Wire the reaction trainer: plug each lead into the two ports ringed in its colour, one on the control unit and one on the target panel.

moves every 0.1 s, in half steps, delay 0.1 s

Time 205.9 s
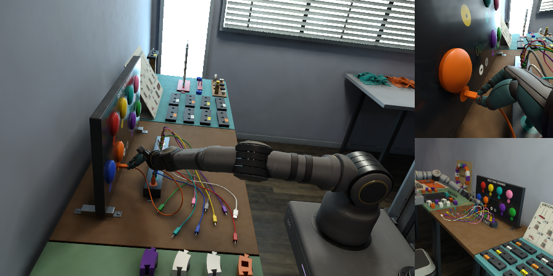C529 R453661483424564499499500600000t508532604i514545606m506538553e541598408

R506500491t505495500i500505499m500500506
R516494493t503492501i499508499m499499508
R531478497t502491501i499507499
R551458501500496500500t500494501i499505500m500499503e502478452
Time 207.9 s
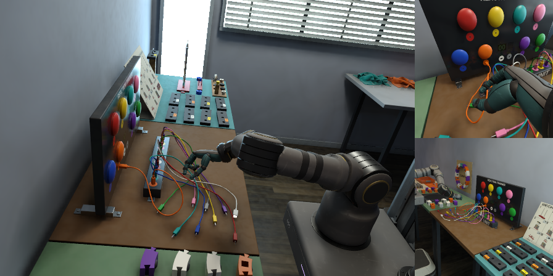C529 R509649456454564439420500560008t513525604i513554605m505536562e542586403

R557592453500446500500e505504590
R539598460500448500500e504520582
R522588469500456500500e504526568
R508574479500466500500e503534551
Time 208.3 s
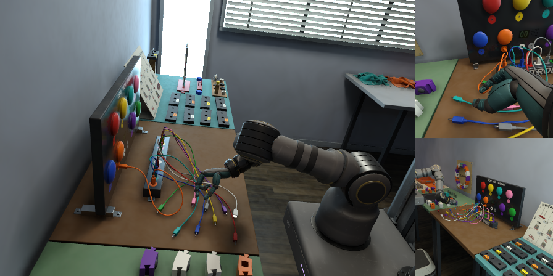C529 R518663448473564428406500535008t513525604i513554605m505536562e542588416

R502548488
R499526494500488500500
hold
hold
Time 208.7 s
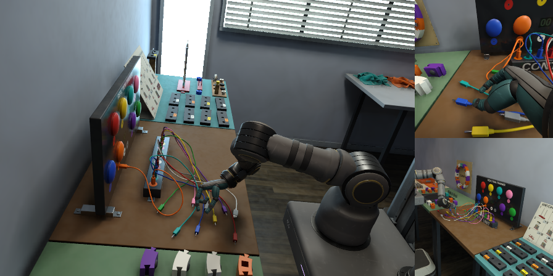C529 R519671446482564425403500524008t513525604i513554605m505536562e543591420

hold
hold
R495514483500502498500
R492528466
R488538453
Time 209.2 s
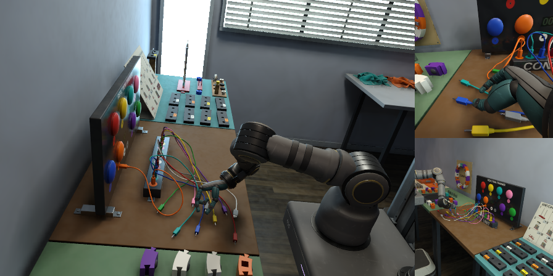C529 R519672445482564426403500523008t513525604i513554605m505536562e542591419

R488538453
R491534460
R492528466
R496518477
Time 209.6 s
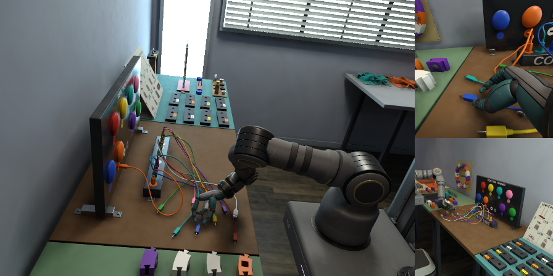C529 R517678438482564426403500524008t513525604i513554605m505536562e542593416

R496510487
hold
Rt500502500i500498500
Rt500504500i501495500
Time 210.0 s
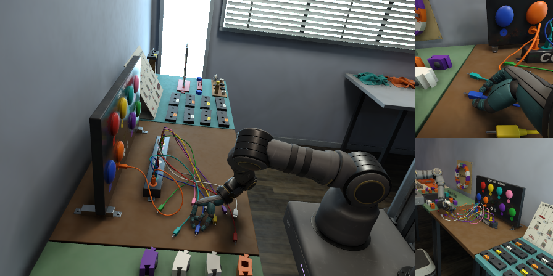C529 R517679436482564426403500524008t513525604i513554605m505536562e542593415

hold
Rt499504500i500495500
Rt499504500i500495500
Rt499504499i500496499
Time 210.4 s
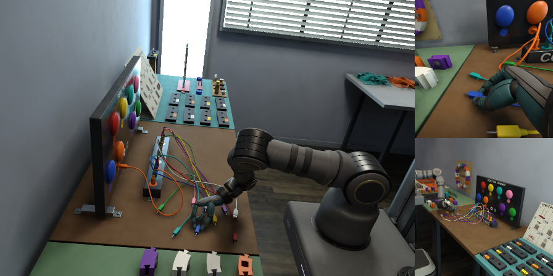C529 R517679436482564426403500524003t514528605i513550606m505536563e542593415

Rt500508497i501492497m500500498
Rt500512495i502489495m500500497
hold
Rt500511497i502490497m500500497
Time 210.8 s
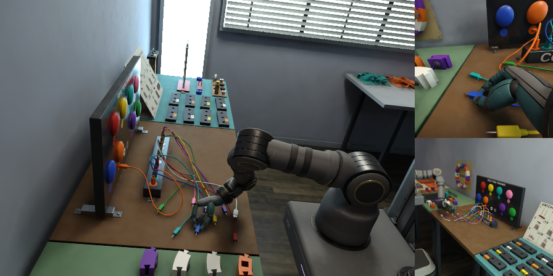C529 R517679436482564426403500524001t514529604i513549605m505537560e542593415

Rt500507498i501494498m500500497
Rt500505499i501495499
Rm500500497
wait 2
R499474504
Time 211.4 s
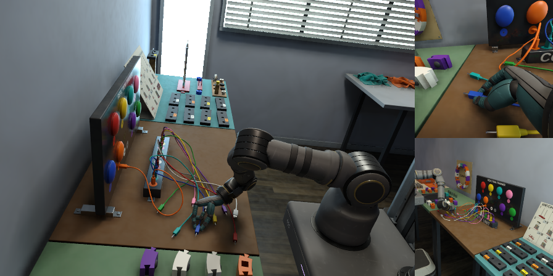C529 R517679436482564426403500524002t514529604i514549606m505537556e542593415

R499448508500504500500e502468486
R492412511500514500500e507434471
R487390514500526500500e515410460
R479372515500538500500e527388450
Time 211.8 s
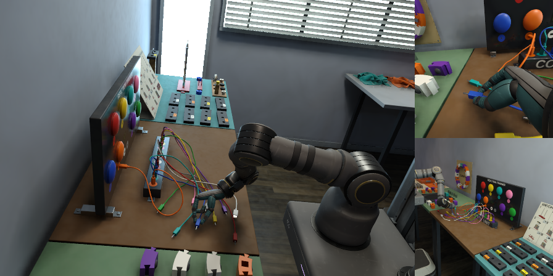C529 R516669437478565427404500529002t514529604i514549606m505537556e542585412

R475364516500546502500e541376442
R471362515498550502500e556372435
R469364515498552502500t500507498i501493497e571376431
R462378518498552500500t500508498i501492497m500501499e577392432
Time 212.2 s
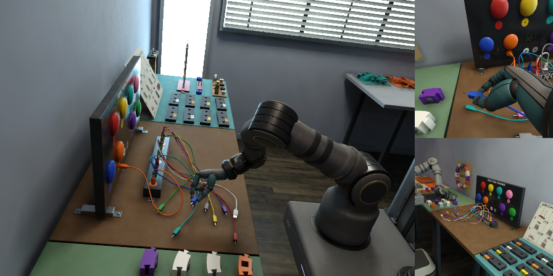C529 R511648440460565435415500552002t514529604i514549606m505537556e550566402

R452394522498552500500t500509497i501491496m500501498
R434422527500552500500t501511497i501490497
R419448533500552502500t501509497i501491497m500500498
R402478536500552502500t501508498i501492498
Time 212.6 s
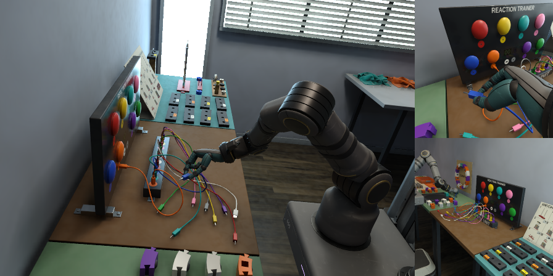C529 R502634444444565448432500574002t513529604i513549605m505538554e560555393

R390502540500552500500t501509497i502491497
R382526538500552500500t501510497i502489496
R380544534502552500500t501512496
R388562525502552500500i502488495
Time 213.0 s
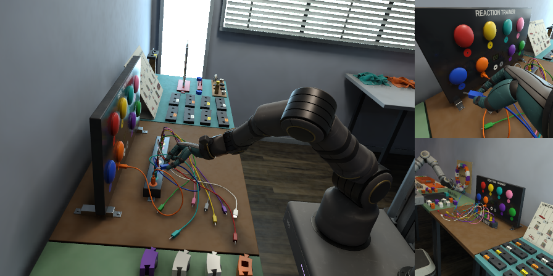C529 R484636451432564465455500589002t513529604i514549605m505538553e557559389

R398576517500552500500e447610454
R410590507500550500500e451634443
R417598500500548500500e460652438
R422602494500544500500e470654452
